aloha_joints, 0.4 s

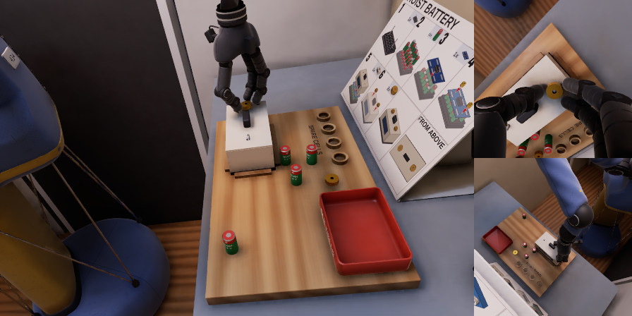R joints -30 124 30 125 -69 20 131, 592 -434 127, 0 0 -100, 97 26 0, 26, tips 0 -25 176, 15 24 178, -15 24 178. Torso joints 539. Base. Camera 286 -1038 515, 30 71 -64, 86 -50 -15
[-0.526, 2.173, 0.519, 2.175, -1.196, 0.357, 2.292, 0.17, 0.000, -0.025, 0.176, 0.015, 0.024, 0.178, -0.015, 0.024, 0.178, 0.539, 0.000, 0.000, 0.000]

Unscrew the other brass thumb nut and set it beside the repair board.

[-0.551, 2.155, 0.549, 2.178, -1.214, 0.343, 2.786, 0.09, 0.000, -0.020, 0.176, 0.015, 0.017, 0.178, -0.015, 0.017, 0.178, 0.539, 0.000, 0.000, 0.000]
